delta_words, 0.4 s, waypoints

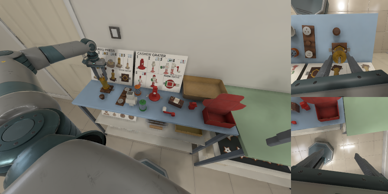R 498 359 63, 0 100 0, 88 0 -48, 128. L -354 515 630, 0 100 0, -100 0 8, 55. Base. Head 29 50. Camera 641, 0 77 64, 100 0 0

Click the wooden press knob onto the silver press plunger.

R right 0 tipaway 0 L up 1 near 1 tipaway 0 open 16 B500500500
